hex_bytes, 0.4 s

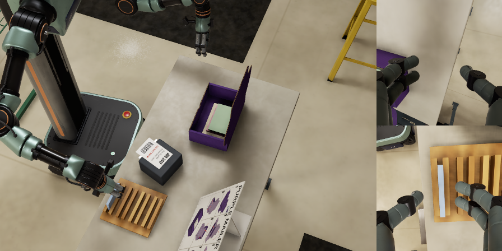R -322 1675 743, 10 97 22, 92 -1 -39, 43, tips 0 -31 145, 12 29 146, -12 30 147. L 13 1659 1350, 2 94 -33, 27 31 91, 56, tips 0 37 146, 12 -35 147, -12 -35 147. Base. Camera 1767, -3 86 51, 100 3 0

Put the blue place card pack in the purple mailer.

7B880792F8068027F4A8E8008008008008008008008008008008008008008008008FB800800800800800800800800800800800800
